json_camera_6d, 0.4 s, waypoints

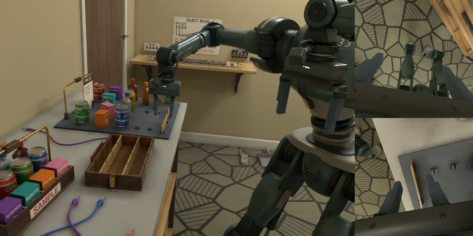R -52 -20 1169, -7 94 34, -99 -10 7, 45. L 262 -1 655, -6 93 35, -50 -33 80, 110. Base. Camera 1304, 6 -93 -35
{"right": {"position": [-0.052, -0.020, 1.169], "rotation": [-0.104, 0.332, -0.938, -0.992, -0.103, 0.074], "gripper": 0.045}, "left": {"position": [0.262, -0.001, 0.655], "rotation": [-0.864, 0.125, -0.488, -0.500, -0.335, 0.798], "gripper": 0.110}, "base": [0.000, 0.000, 0.000]}

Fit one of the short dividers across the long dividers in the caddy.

{"right": {"position": [-0.055, 0.027, 1.188], "rotation": [-0.114, 0.343, -0.932, -0.992, -0.097, 0.085], "gripper": 0.018}, "left": {"position": [0.262, -0.001, 0.655], "rotation": [-0.864, 0.125, -0.488, -0.500, -0.335, 0.799], "gripper": 0.110}, "base": [0.000, 0.000, 0.000]}
